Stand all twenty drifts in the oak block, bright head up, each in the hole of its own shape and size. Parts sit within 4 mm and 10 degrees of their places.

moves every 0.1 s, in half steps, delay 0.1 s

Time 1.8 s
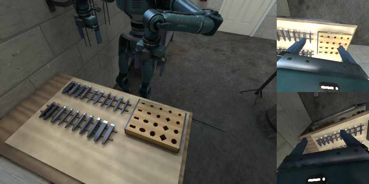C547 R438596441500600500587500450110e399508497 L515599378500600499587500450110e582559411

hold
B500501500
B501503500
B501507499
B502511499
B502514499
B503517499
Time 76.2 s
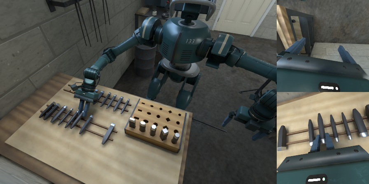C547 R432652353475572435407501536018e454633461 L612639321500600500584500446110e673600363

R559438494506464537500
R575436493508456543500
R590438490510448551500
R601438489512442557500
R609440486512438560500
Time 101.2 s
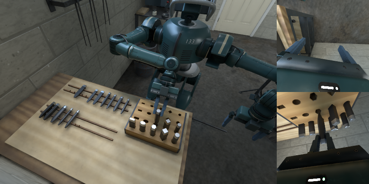C547 R525626335474572435593500463021e478588415 L612639321499600500584500446110e673601363

R500530500
R500534500
R501534502
R501530502e499524498
R500526500
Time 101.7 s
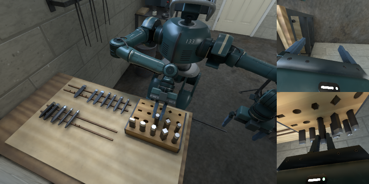C547 R525635335474572436593501463021e478592415 L612639321500600500584500446110e673601363

R500518500
R500512500
hold
hold
R499502498500500500513
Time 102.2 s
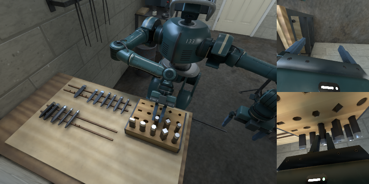C547 R525639336474572436593500462021e478596415 L612639321499600499584500446110e673601363

hold
hold
hold
R501494502
R501482502
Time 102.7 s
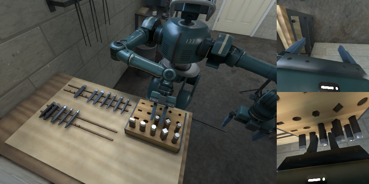C547 R525639335474572436593501462034e478596415 L612639321500600500584500446110e673601363

R500466500
R500452500
R483452504497508492500
R459458511494520480500
R430474518489534469500
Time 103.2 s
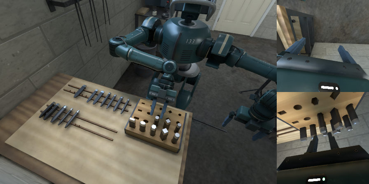C547 R523629336474572436591496459034e477591416 L612639321499600500584500446110e673601363

R409484523484546458500
R394494529479554451500
R382500532477560445500
R374508532477566441500
R368512534474570438500
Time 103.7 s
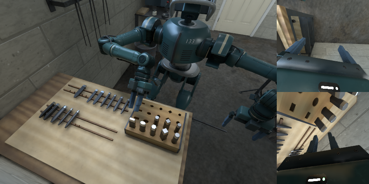C547 R495626343475572436550453427034e460597431 L612639321499600500584500446110e673601363

R367516535473572436500
R369518536473570436500
R369520536473570436500
R367522535473572436500
R370524533473572436500
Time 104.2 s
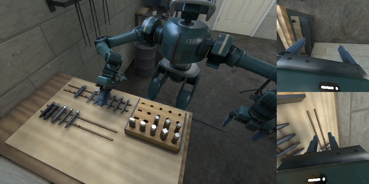C547 R458631353475572435461431438034e448610455 L612639321499600500584500446110e673601363

R370526533473572436500
R369528536474570438500
R374530535475566442500
R379530532476564444500
R389530529478558450500
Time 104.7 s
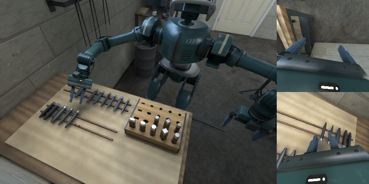C547 R423639362475572435406467499034e446617469 L612639321499600500584500446110e673601363

R406530525481548457500
R421530522485540464500
R449526513491526477500
R479524505496512491500
R497518499
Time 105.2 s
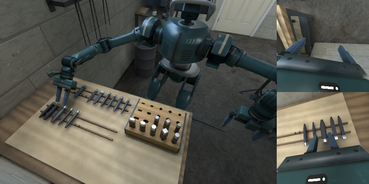C547 R402646367475571435407501537034e447620470 L612639321499600500584500446110e673601363

hold
hold
hold
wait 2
R498510494
R497520488
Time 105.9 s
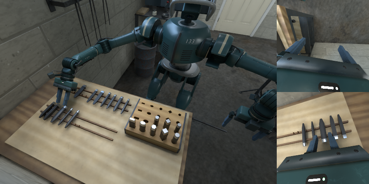C547 R402648367474571434407501537034e447621470 L612639321499600500584500446110e673601363

R498530489501498502500
R498534494
R499536498
R500530500
R500520500
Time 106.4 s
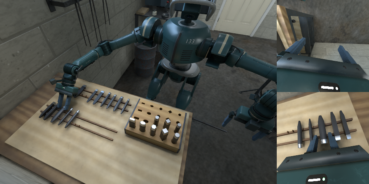C547 R401657365475571435407500536034e449623468 L612639321499600500584500446110e673601363

R500514500
hold
hold
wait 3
R500498500
hold
